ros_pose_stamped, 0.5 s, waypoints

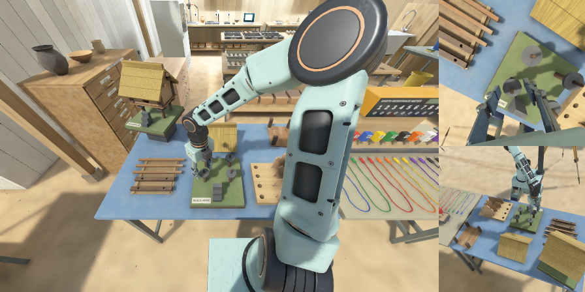R 375 208 94, 0 0 -100, 71 -71 0, 60. Base. Head 0 47. Camera 1 135 652, 69 0 -73, 0 -100 0
pose: {position: {x: 0.3753, y: 0.2081, z: 0.0936}, orientation: {x: 0.924, y: 0.383, z: 0.001, w: 0.001}}
gripper: {position: 0.0603}
base: {forward: 0.0000, left: 0.0000, turn_left: 0.000}
head: {pan: 0.001, tilt: 0.816}

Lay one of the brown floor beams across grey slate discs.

pose: {position: {x: 0.3787, y: 0.2662, z: 0.1172}, orientation: {x: 0.886, y: 0.463, z: 0.003, w: 0.001}}
gripper: {position: 0.0481}
base: {forward: 0.0000, left: 0.0001, turn_left: 0.000}
